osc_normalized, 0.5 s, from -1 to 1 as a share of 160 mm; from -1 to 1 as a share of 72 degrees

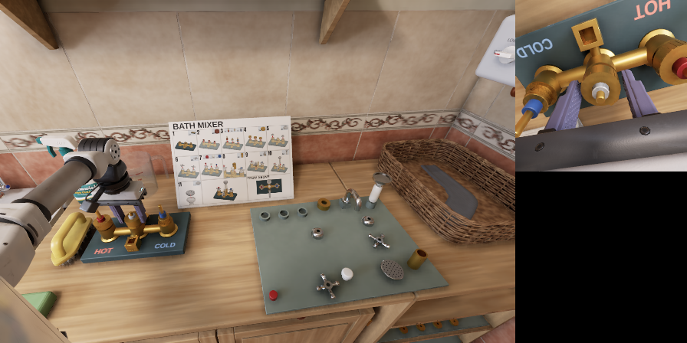R 463 562 973, 0 0 -100, -49 87 0, 49. Base. Head 28 37. Camera 247 41 1473, 70 37 -61, 47 -88 0

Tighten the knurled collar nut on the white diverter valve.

[-0.001, 0.001, 0.003, -0.001, -0.004, 0.817, 0.10, 0.000, 0.000, 0.000, 0.000, 0.000]
